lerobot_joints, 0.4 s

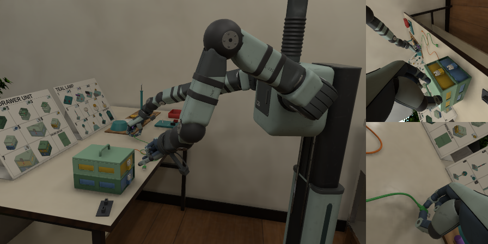R joints 75 39 50 18 8 -37 -70, 626 -509 818, 0 0 -100, 99 12 0, 3, tips 14 27 90, 15 47 92, 6 38 53, -8 36 47. L joints 124 10 -6 114 -55 16 -134, 527 104 952, 78 -13 -61, 18 98 1, 19, tips 12 -17 105, 12 -62 105, 5 -36 62, -9 -34 56. Torso joints 757. Base. Camera 459 954 1323, -6 -96 -27, -100 5 4
{"right_j1.pos": 75.1, "right_j2.pos": 39.4, "right_j3.pos": 49.9, "right_j4.pos": 18.4, "right_j5.pos": 8.1, "right_j6.pos": -36.8, "right_j7.pos": -69.9, "right_grip.pos": 3, "right_thumb_x.pos": 14.3, "right_thumb_y.pos": 27.2, "right_thumb_z.pos": 90.2, "right_index_x.pos": 15.4, "right_index_y.pos": 46.8, "right_index_z.pos": 92.1, "right_middle_x.pos": 5.5, "right_middle_y.pos": 37.9, "right_middle_z.pos": 52.6, "right_ring_x.pos": -8.3, "right_ring_y.pos": 35.7, "right_ring_z.pos": 46.6, "left_j1.pos": 124.0, "left_j2.pos": 10.0, "left_j3.pos": -6.2, "left_j4.pos": 113.6, "left_j5.pos": -54.9, "left_j6.pos": 15.8, "left_j7.pos": -134.2, "left_grip.pos": 24, "left_thumb_x.pos": 12.5, "left_thumb_y.pos": -17.4, "left_thumb_z.pos": 104.5, "left_index_x.pos": 12.4, "left_index_y.pos": -61.6, "left_index_z.pos": 105.5, "left_middle_x.pos": 5.4, "left_middle_y.pos": -36.4, "left_middle_z.pos": 62.0, "left_ring_x.pos": -8.6, "left_ring_y.pos": -33.8, "left_ring_z.pos": 55.6, "t1.pos": 756.5, "forward.pos": 0.0, "left.pos": 0.0, "turn_left.pos": 0.0}

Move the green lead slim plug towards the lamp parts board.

{"right_j1.pos": 70.2, "right_j2.pos": 35.3, "right_j3.pos": 41.7, "right_j4.pos": 7.7, "right_j5.pos": -3.4, "right_j6.pos": -41.9, "right_j7.pos": -56.3, "right_grip.pos": 0, "right_thumb_x.pos": 14.9, "right_thumb_y.pos": 33.8, "right_thumb_z.pos": 87.5, "right_index_x.pos": 16.5, "right_index_y.pos": 40.5, "right_index_z.pos": 88.3, "right_middle_x.pos": 5.5, "right_middle_y.pos": 37.9, "right_middle_z.pos": 52.6, "right_ring_x.pos": -8.3, "right_ring_y.pos": 35.8, "right_ring_z.pos": 46.5, "left_j1.pos": 123.7, "left_j2.pos": 10.0, "left_j3.pos": -6.2, "left_j4.pos": 113.5, "left_j5.pos": -54.9, "left_j6.pos": 15.9, "left_j7.pos": -134.3, "left_grip.pos": 24, "left_thumb_x.pos": 12.3, "left_thumb_y.pos": -17.5, "left_thumb_z.pos": 104.5, "left_index_x.pos": 12.3, "left_index_y.pos": -61.8, "left_index_z.pos": 105.1, "left_middle_x.pos": 5.2, "left_middle_y.pos": -36.4, "left_middle_z.pos": 61.8, "left_ring_x.pos": -8.6, "left_ring_y.pos": -33.8, "left_ring_z.pos": 55.7, "t1.pos": 757.7, "forward.pos": 0.1, "left.pos": 0.0, "turn_left.pos": 0.0}
